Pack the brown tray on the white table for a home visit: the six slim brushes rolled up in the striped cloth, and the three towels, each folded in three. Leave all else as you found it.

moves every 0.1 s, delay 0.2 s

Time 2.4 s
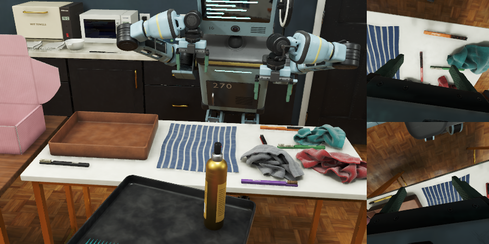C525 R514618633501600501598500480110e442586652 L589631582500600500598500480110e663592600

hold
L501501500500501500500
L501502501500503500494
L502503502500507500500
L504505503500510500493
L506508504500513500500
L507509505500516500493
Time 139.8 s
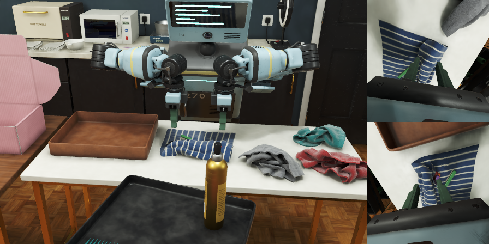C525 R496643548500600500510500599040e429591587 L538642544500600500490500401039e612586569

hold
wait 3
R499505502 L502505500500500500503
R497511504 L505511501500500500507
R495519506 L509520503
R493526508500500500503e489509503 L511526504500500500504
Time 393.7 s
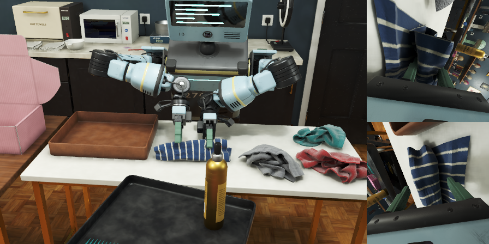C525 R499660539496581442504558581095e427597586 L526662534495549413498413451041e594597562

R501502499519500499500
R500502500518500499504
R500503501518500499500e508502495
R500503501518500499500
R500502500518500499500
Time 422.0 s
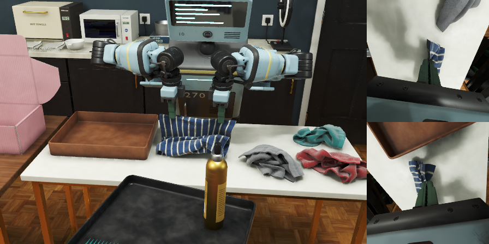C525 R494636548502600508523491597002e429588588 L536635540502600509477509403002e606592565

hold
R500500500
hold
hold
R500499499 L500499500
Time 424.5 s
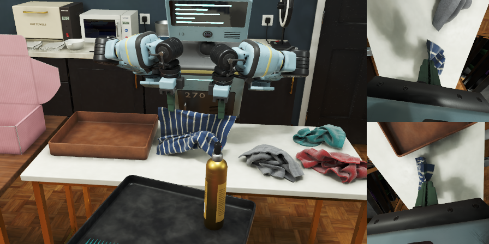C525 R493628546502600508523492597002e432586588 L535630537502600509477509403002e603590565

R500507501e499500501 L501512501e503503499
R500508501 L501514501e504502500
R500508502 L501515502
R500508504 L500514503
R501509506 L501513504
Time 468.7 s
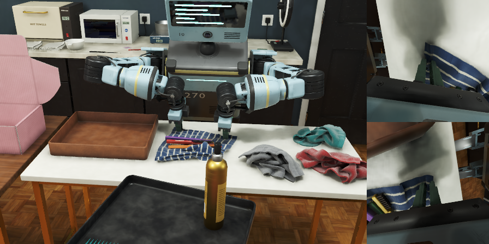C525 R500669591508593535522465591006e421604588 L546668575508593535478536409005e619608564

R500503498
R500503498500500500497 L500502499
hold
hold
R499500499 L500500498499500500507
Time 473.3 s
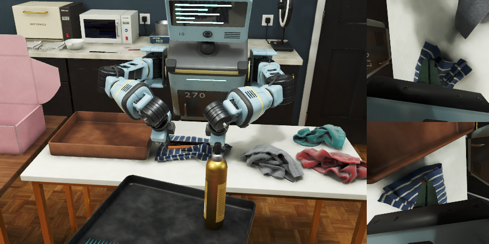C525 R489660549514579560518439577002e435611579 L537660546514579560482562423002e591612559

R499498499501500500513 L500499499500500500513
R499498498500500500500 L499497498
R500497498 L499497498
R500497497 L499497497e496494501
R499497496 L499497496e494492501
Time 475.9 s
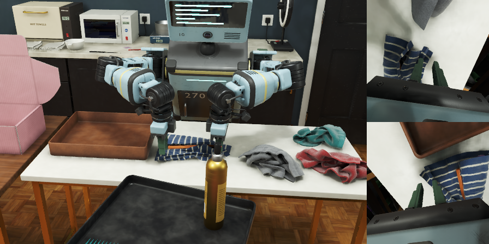C525 R486660528502600509523491597023e434602581 L534659527502600509477509403023e599600562

hold
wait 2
R500501500500499500500 L500501500500501501500
R500503499500496500503 L500502500500503500503
R499504498500493500500 L500504501501505500500
R498505497501491500500e503500499 L499505501501506500500
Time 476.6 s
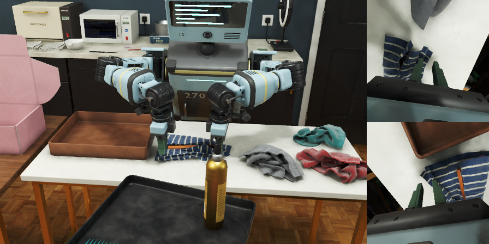C525 R486660528502600509522491597023e434602581 L534659527502600509476509403024e599600562

R498506497501489501500 L499507501501507500500
R499507497500489501503 L499508501501508499500
R499509498500491500500 L499509501501507499500
R499508498501494500500 L499508500500505500503
R499508499501496500500 L499508500
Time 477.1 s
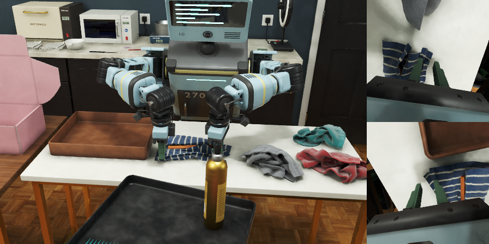C525 R485663526500600510504490599029e436603580 L534662527504599510464511407026e598602561

R500508499 L500508500500501500500
R499508499 L500508500
R499508500 L500508500
R500507500 L500507500
R500506500 L500505500
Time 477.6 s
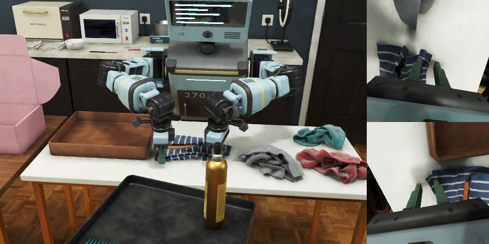C525 R485667526500599511499489599029e436606579 L533667527504599510460511409029e598604560

R500504500 L500504500
R500503500 L500503500
hold
hold
hold
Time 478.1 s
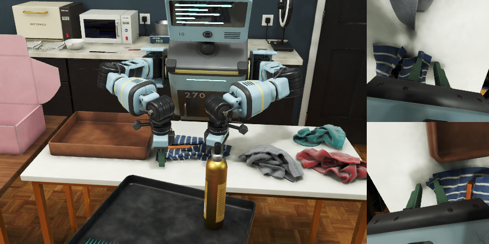C525 R485670526500599511499489599029e436608579 L533669527504599510461511409029e598606560

R500500501499500500496 L500501501499500500496
R500500503497500500500 L501501502498500501500
R500500503496500500496 L501500503497500502496
R500499503495500500500 L501499503496500502500
R500499503492500500496 L501499502492500503496
R499499502488500500500e484492509 L501499501489500504500e517491504
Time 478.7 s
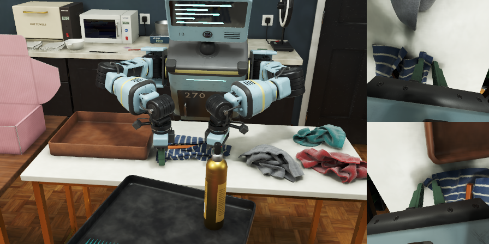C525 R485670527500600507499493600021e434607580 L534669528503600507460507408021e600605560

R500498502487500500496 L501498501487500505496
R500497502486500499500 L501498501487500505500
R500499502486500499500 L501498501487500506497
R500499502487500500497 L500498502488500505500
R501499502491500500500 L500499502492500504497
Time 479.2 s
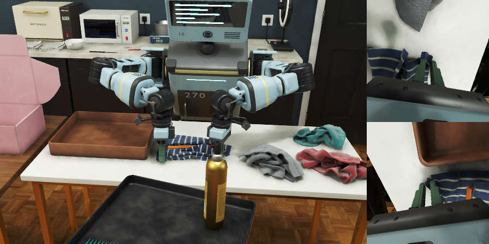C525 R485669528500599486499514599013e426604585 L534668529495599487461486409013e609602562

R501499502496500500497 L501500502
R500501502499500500500 L501501502499501501497
R499501502500500500497 L501501502
hold
hold
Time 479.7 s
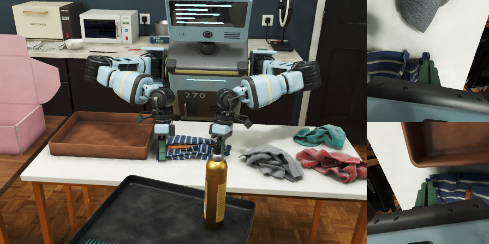C525 R485669529500596472499528596004e422603587 L534668530489596475462472412002e614601564

hold
L500500500500499499506
R500501500500500500506
R500500500 L500500500500500500500
R500498500 L500498500e500496501
R500494501500501500500 L501494500500499500500
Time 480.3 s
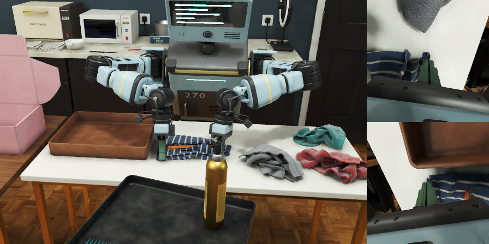C525 R485669529500596473499527596002e422603588 L535668530489596475462472412002e614601564

R499490501500502500500 L501490500501498500500
R499487502501502500500e501491502 L501488501501498500500
R499485502501503500500e500489503 L502485501501497500500
R499483504501503500500 L502482502501497500500
R499482506501503500500 L502480502500497500500
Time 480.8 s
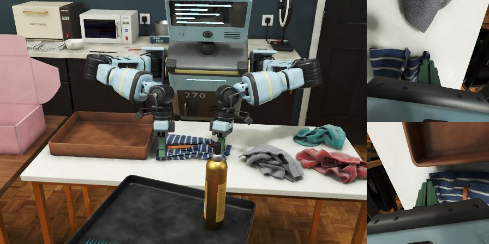C525 R485665530499596473501527596002e422601588 L535664530490596475464473411002e614598564

R498484508501503500500 L503482504500496499500
R499482509500503500500 L503481504500495499500
R500481511500504500500 L503480505501495500500
R500482512500504500500 L503479506501496500500e502487506
R500482511500503500500e498488507 L504479506500496500500e501486506
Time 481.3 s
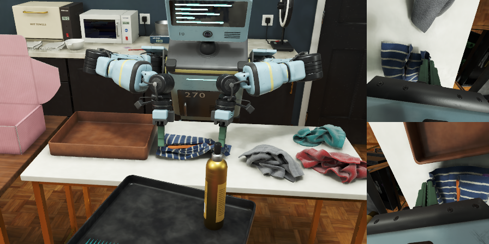C525 R484656533498597474507526596002e421596590 L536654532492596475470474408002e615593566

R499482511500503500500 L503480506500495500500e503488506
R500483511500504500500 L503481505500495500500e502490505
R500486509501503500500 L503485505500496500500e501492504
R500489507501502500500 L502488504e502495503
R500492505500502500500 L502491502500499500500e502499501
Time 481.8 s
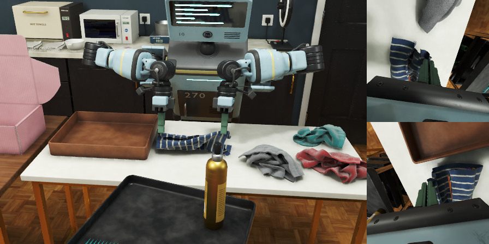C525 R484646539496596474513526595002e420591594 L538643535494597475478474406002e616587569

R500496503 L501495501500499500500e501503499
hold
hold
hold
hold
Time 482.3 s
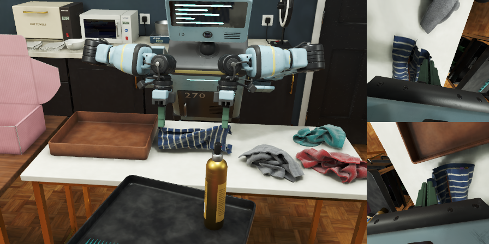C525 R484642542496597474516526595002e420589595 L539639536495597475481474405002e617586570

R500499503 L501500502
R501498506e498505499 L501500505
R502497510499500500500e494509500 L501499510499500500500
R502496514 L502499514e506502501
R502495519498501500500 L503499518499500500500e508508499
R504494522 L503500520499500501500
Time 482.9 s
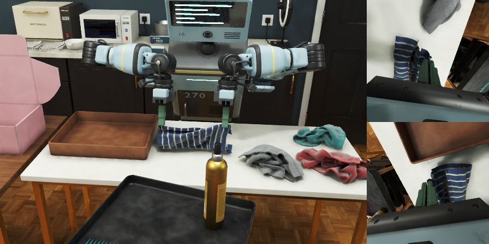C525 R484641544496596474516526595002e419590595 L539639538495596474481473406002e618586570

R504497523499501501500e497501502 L503501521498500500500
R504499522499501501500e497507499 L502503521498500500500
R503504522499501500500 L502505520
R503507522499501500500 L502507518499500501500
R504508522499501500500 L502509518
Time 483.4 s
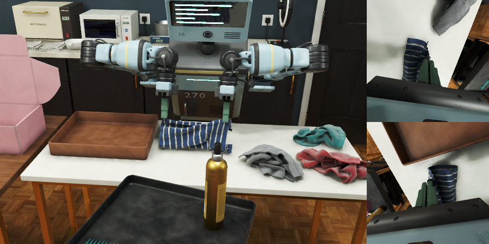C525 R486639555494596471517530594002e416591597 L541639549494595471481470407002e622587571

R505509521499501500500 L503510518499500500500
R504511520499501500500 L502511517499500500500
R503512518499500500500 L502511515499500500500
R503513516499500500500 L501512513499500500500
R503515514 L501513512
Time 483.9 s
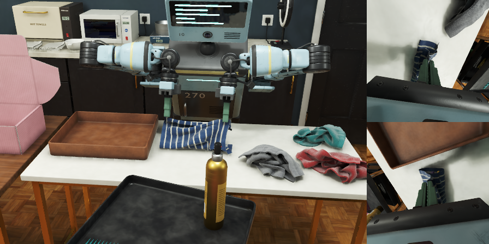C525 R488644567494595469519532593002e416591597 L543644559493595469481468407002e623588571

R503516513 L501514510e498500499
R502515512499500501500 L501514509499500500500e498502498
R502514510 L501511508e498503498
R502512508 L501510507e498503498
R501508506 L500507504
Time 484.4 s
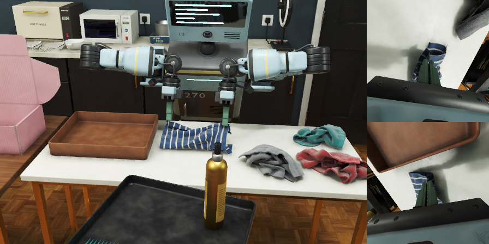C525 R490651575493594467519534592002e417593595 L543651565493594467481466408002e623589571

R501505504 L500505503
R500503502
R500501501
hold
hold
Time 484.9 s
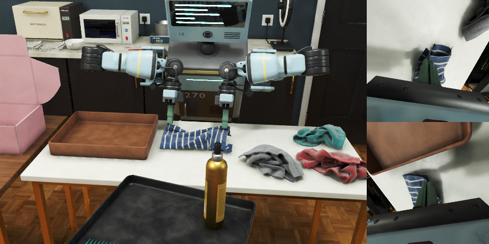C525 R490656577493594467518534592002e418595594 L544655567493594467481466408002e622590570

R500500501 L500500501
R501502502502500499500 L500500502501500500500
R501503504503500499500 L501500502502500500500
R501504506504500499500 L501500503503500500500
R501505509506500499500 L501501504504500499500
